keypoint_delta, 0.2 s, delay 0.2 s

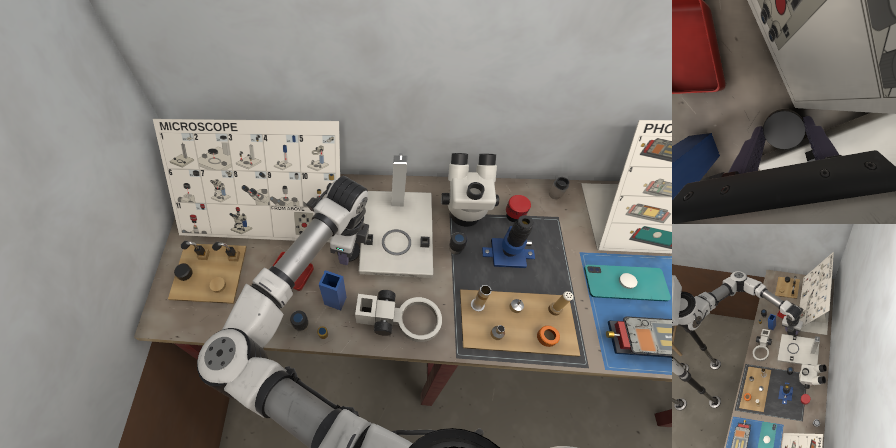R -48 903 485, -6 100 3, 30 -1 96, 54. Base. Camera 924, -7 85 52, 100 8 0

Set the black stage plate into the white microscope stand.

R541456502484500526522501483 B500500500
